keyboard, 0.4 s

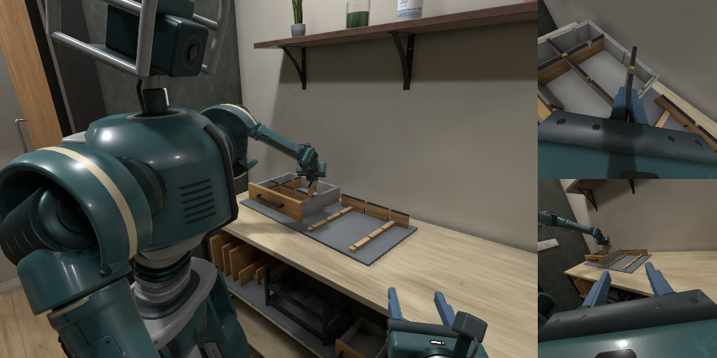R 222 363 399, 21 -1 98, 98 0 -21, 60. L 169 430 1201, 22 62 75, 96 0 -28, 7. Base. Camera 1411, -2 34 94, 100 5 0

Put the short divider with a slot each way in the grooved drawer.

L> a21 w52 e16 x7
